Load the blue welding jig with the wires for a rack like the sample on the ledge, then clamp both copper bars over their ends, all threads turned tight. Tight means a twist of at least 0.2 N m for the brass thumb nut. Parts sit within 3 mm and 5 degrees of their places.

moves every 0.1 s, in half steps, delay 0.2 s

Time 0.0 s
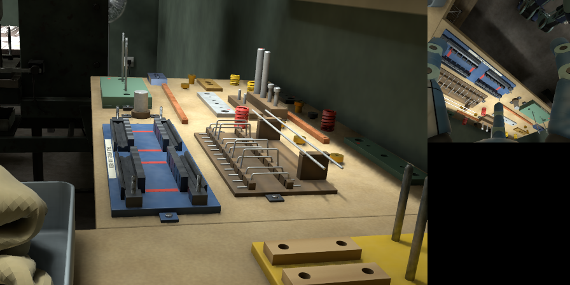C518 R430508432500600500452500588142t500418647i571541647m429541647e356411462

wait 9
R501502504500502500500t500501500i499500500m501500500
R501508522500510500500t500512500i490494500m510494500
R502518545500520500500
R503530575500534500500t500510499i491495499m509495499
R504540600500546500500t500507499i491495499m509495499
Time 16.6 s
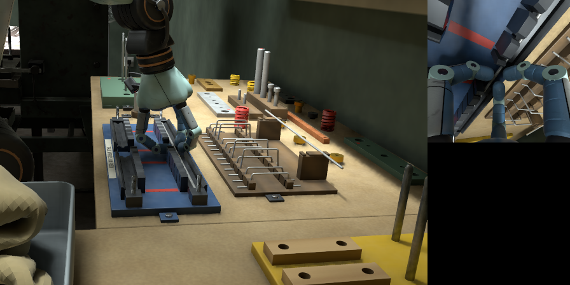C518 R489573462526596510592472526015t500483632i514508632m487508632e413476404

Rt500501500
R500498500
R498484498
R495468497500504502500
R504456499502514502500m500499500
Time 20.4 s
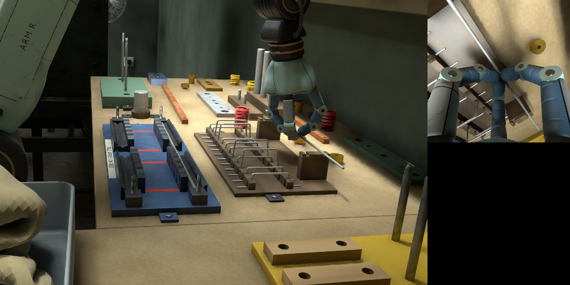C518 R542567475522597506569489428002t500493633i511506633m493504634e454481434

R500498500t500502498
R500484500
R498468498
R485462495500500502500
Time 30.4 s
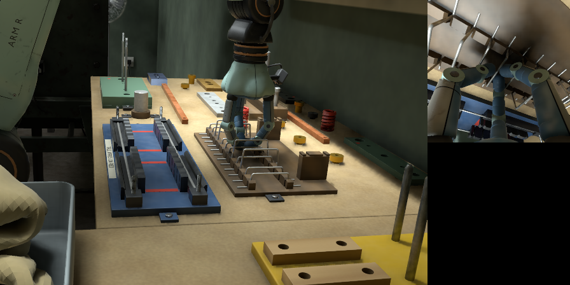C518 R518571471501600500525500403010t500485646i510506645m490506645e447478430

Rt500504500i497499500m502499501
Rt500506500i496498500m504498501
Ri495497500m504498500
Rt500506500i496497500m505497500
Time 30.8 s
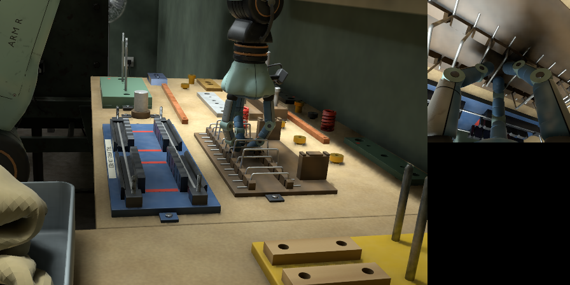C518 R518571471501600500525500403013t500486647i512507647m487507647e447478430

Rt500506500i495497500m505497500
Rt500501500i495497500m505497500
Rt500503499i498498499m503499499
Rt500508496i493496495m508496495
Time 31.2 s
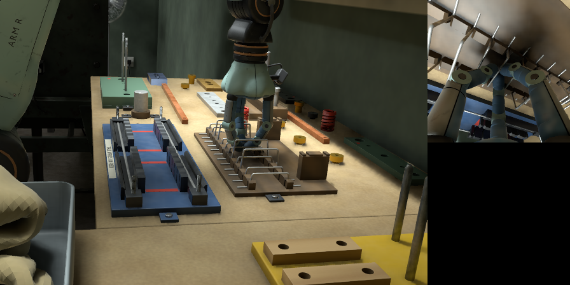C518 R518571471501600500525500403002t500491648i508505647m492505648e447478430

Rt500512494i488493492m512493492
Rt500512494i486492491m514492491
hold
R500484500
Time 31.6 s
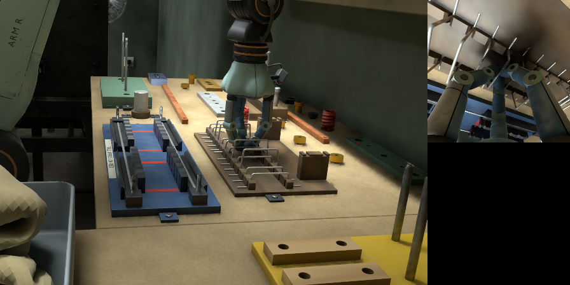C518 R518571471501600500525500403000t500493647i506504646m494504647e447478430

R498464498
R478448486
R456440467
R434454451
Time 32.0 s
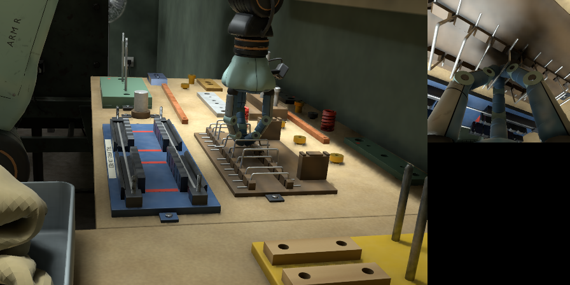C518 R517565471501600500525500403000t500494647i506503646m494503646e443477428

R419476442
R412492436
R414498435
R414504437
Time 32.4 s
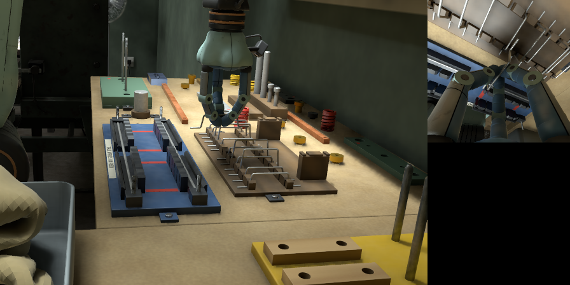C518 R502557460501600501525500403000t500494647i506504646m494503646e424474418

R416510439
R438518454
R465522473
R487518489
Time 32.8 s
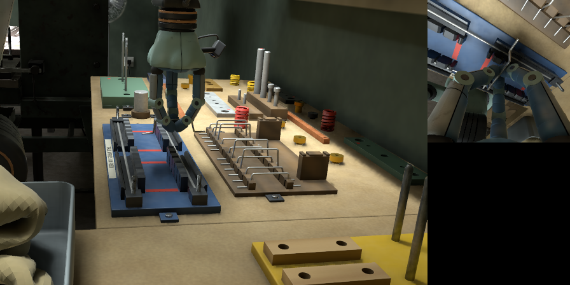C518 R484559447501600501525500403000t500494647i506504646m494503646e404476412

hold
hold
R500510502
R500520502
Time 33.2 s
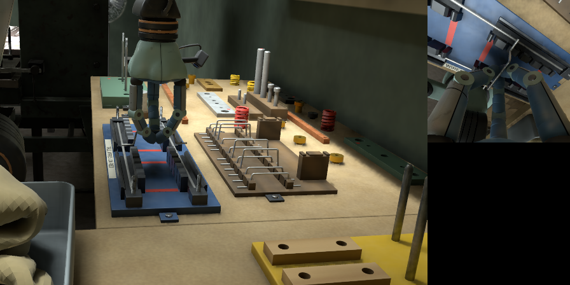C518 R481561444501600500525500403000t500494647i506504646m494503646e403476412

R500522500
R500518500
R500512500
R500504500
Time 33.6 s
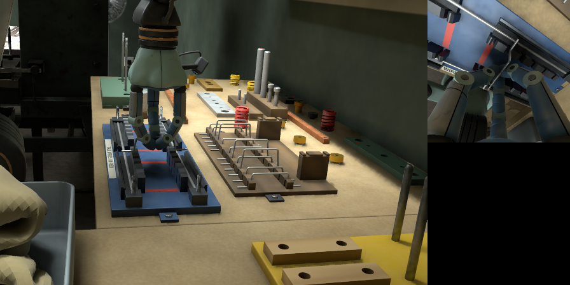C518 R481565445501600500525500403000t500494647i506504646m494503646e404476412

hold
hold
Rt500509495i489494493m511494493
Rt500501498i497498497m503498497
Rt500493499i505503499m495503499
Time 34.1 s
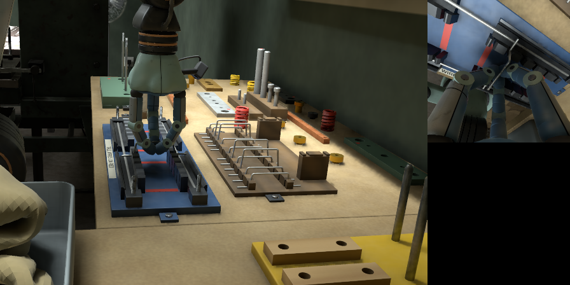C518 R481566445501600500525500403000t500494647i506504646m494503646e404476412

Rt500491500i508504500m492504500
hold
hold
hold
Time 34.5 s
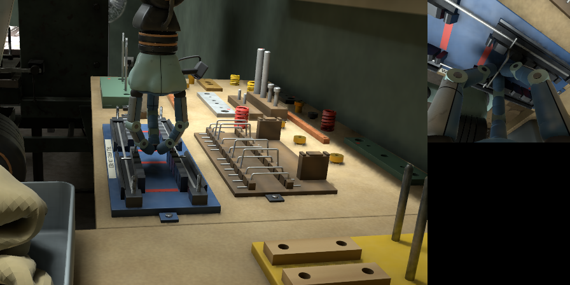C518 R481566445501600500525500403012t500485646i512507646m488507646e404476412

hold
R500490500
R502472500
R523464495
R560468486
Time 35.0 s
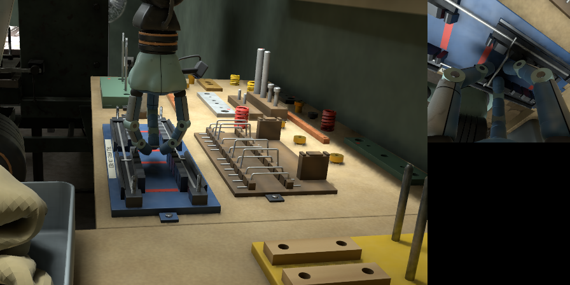C518 R481564445501600500525500403016t500484647i514508646m486508646e404476412

R588482480
R601492477
R603498477
R605500474
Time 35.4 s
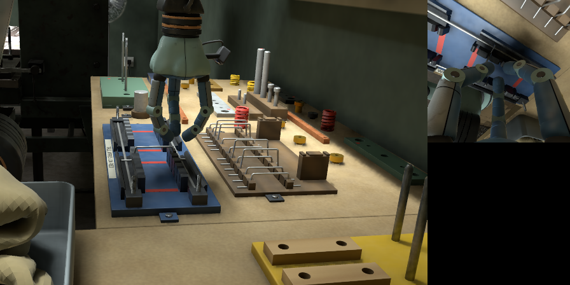C518 R495559441500600501525500403016t500484647i514508646m486508646e416474422

R603508475
R601518477
R582534481
R549548489
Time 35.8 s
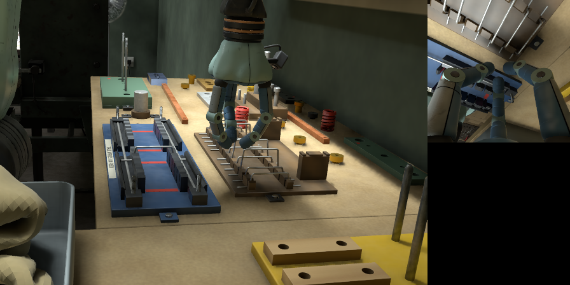C518 R518559436500600501525501403016t500484647i514508646m486508646e437476428

R521550495
R506538501
R502522502
R500508500
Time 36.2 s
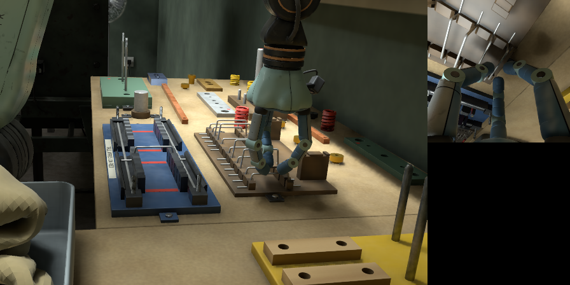C518 R527569433500600500525500403016t500484647i514508646m486508646e446478428

hold
hold
hold
Rt500505500i496498500m504498500
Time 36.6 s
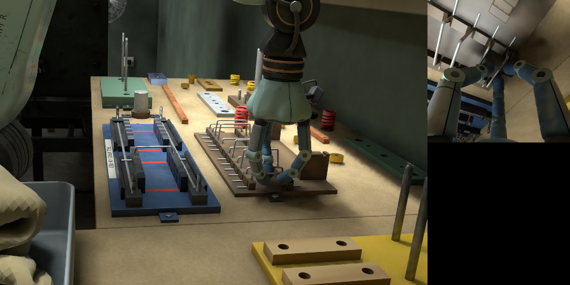C518 R527571433501600500525500403016t500484647i514508646m486508646e446478428

hold
Rt500505500i496498500m504498500
Rt500505500i496498500m505498500
Rt500505500i496498500m505498500
Rt500500499i496497500m505497500
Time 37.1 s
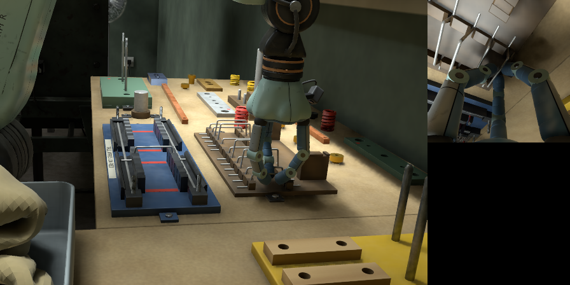C518 R527571433501600500525500403007t500489647i510506647m490506647e446478428

Ri495497500m505497500
Rt500504498i497498498m503498498
Rt500508497i493497495m507496495
Rt500512496i489494492m511494492
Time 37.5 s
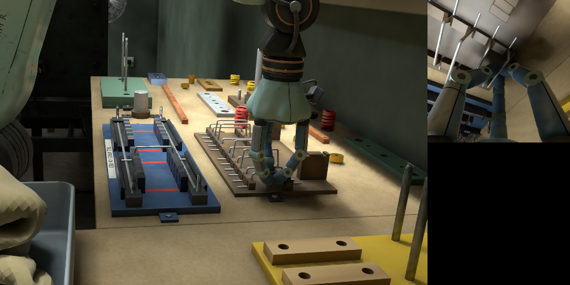C518 R527571433501600500525500403001t500490646i507504648m494503648e446478428

R500490500t500511495i488493492m512493492
R500472500
R485454497
R460442495
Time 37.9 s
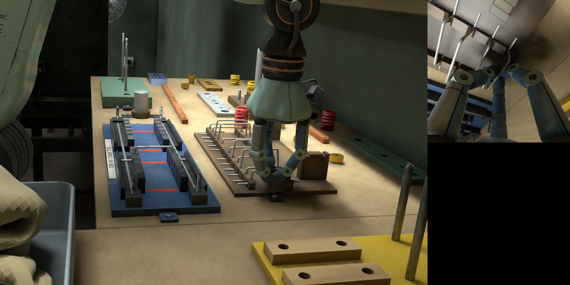C518 R527569433501600500525500403000t500494646i506504646m494504646e445477428

R432446491
R413468485
R402486483
R396496485
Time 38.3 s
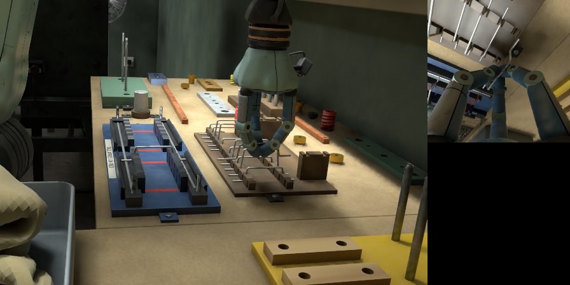C518 R517558432501600500525500403000t500494646i506504646m494504646e429475427

R400502484
R404508485
R424514489
R451520493
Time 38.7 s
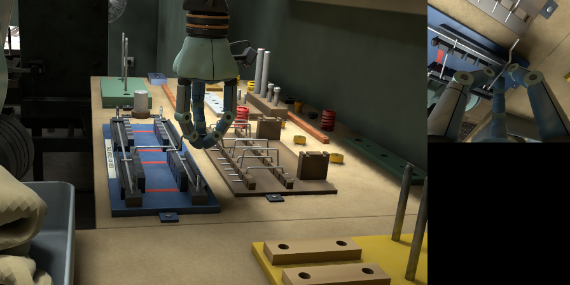C518 R495558428502600500525500403000t500494646i506504646m494504646e407475428

R477520497
hold
hold
hold
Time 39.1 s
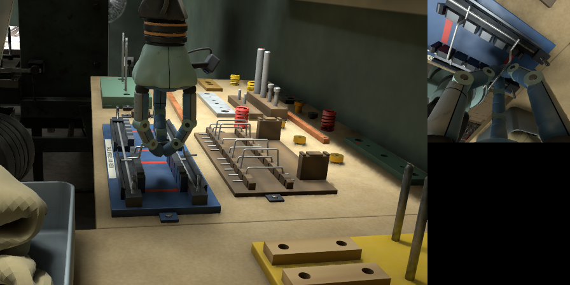C518 R485561427501600500525500403000t500494646i506504646m494504646e401477428

R500510500
R500520500500496500500
R500522500
R500520500
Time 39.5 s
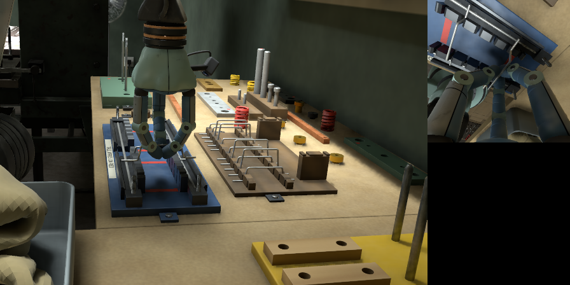C518 R485563427501600500526500403000t500494646i506504646m494504646e401476428

R500512500
hold
hold
hold
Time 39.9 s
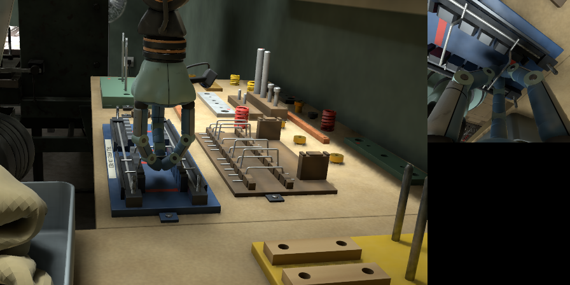C518 R485566427501600500527500404000t500494646i506504646m494504646e402476428

Rt500505497i493496495m507495495
Rt500496499i501500498m498500498
Rt500491500i507504500m493504500
Rt500491501i507504501m492504501
hold
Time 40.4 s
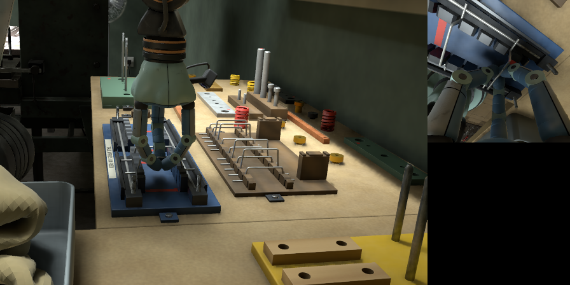C518 R485566427501600500527500404003t500490645i508505645m492505645e402476428

hold
hold
R500496500
R500478502
R507460505
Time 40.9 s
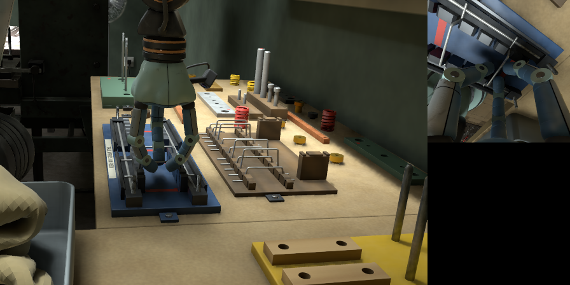C518 R485566427501600500527500404016t500484647i514508647m486508647e402476428

R541458519
R578466538500502500500
R599480547
R602494551
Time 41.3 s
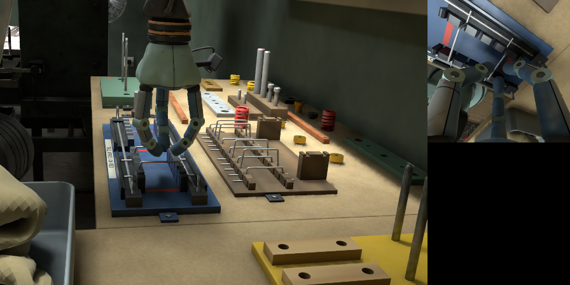C518 R491558430501600500527500404016t500484647i514508647m486508647e409475426

R602502551502502500500
R601508549
R583524539
R558538530
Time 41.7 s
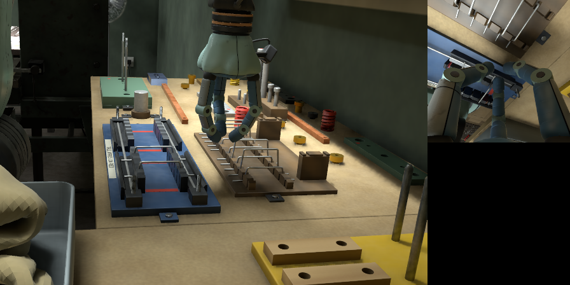C518 R514557441500600500525500403016t500484647i514508647m486508647e433475426

R530536514
R509530504
R500516500
hold
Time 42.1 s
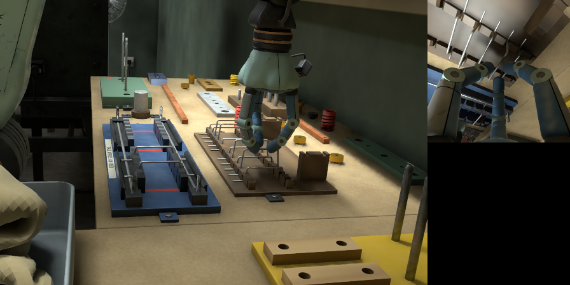C518 R524564446500600501525501403016t500484647i514508647m486508647e443477428

hold
R498500498t500506500i496498500m505497500
hold
Rt500506500i496497500m505497500
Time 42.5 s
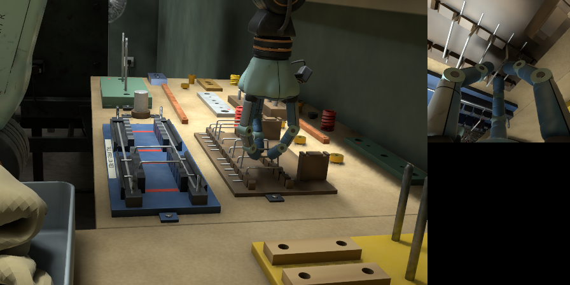C518 R524565446501600501525501403016t500484647i514508647m486508647e443477428

Rt500506500i495497500m506497500
Rt500506500m506497500
Ri495497499m505497499
Rt500503498i497498498
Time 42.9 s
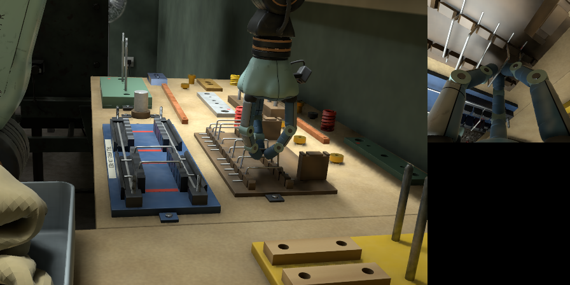C518 R524565446501600501525501403002t500492647i509505647m492505648e443477428

Rt500507496i492495495m509495494
Rt500511494i487493492m514492491
Rt500512494i486492492m515491490
R500498500
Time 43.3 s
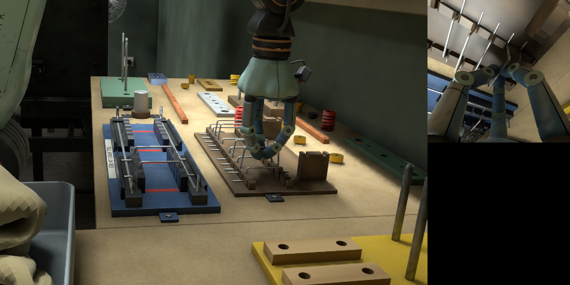C518 R524565446501600501525501403000t500493647i507504646m494504647e443477428

R500480500
R495460497
R476446483
R452440468
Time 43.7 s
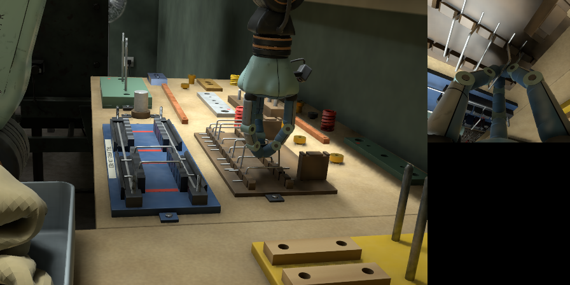C518 R524562446501600501525501403000t500494647i506504647m494504647e441476428

R430458452
R418478445
R413494442498502502500
R411500440
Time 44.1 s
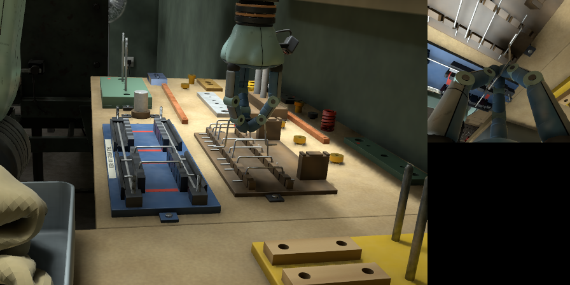C518 R512552438501600501525501403000t500494647i506504647m494504647e424474426

R413506442
R421512448
R444518461
R468522478
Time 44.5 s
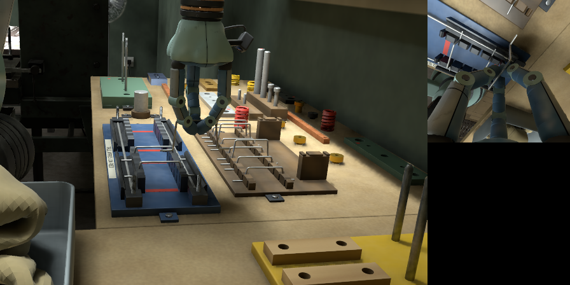C518 R493552425501600501524501403000t500494647i506504647m494504647e405476431

R488516491
hold
hold
hold
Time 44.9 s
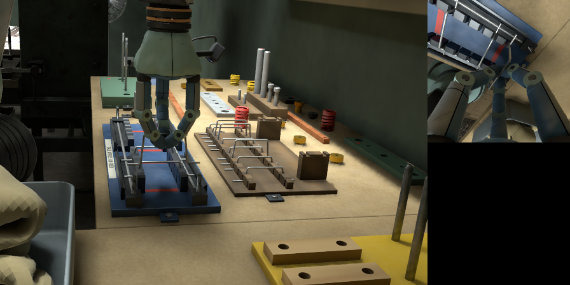C518 R487556421500600501524501403000t500494647i506504647m494504647e402477434

R500510502
R499520504
R501522504
R500520502
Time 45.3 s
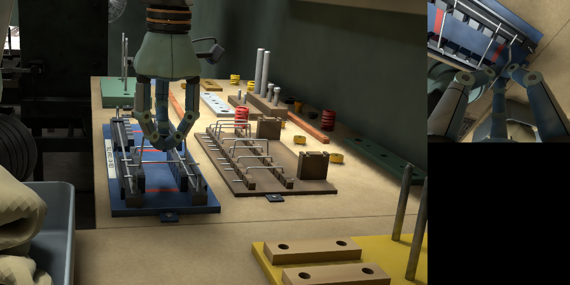C518 R487557421500600500524500403000t500494647i506504647m494504647e402477433

hold
R498502500
hold
R500500500
